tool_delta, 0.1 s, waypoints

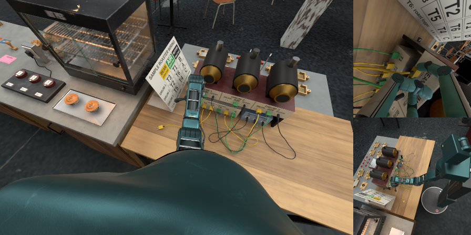R 112 703 554, 21 74 63, 27 -67 69, 30, tips 0 30 106, 18 10 150, -18 10 149. Base. Head 19 60. Camera 852, 0 87 50, 100 0 0

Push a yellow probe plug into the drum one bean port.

R500506504499500500486t500500499i484491491m515491492 B500500500
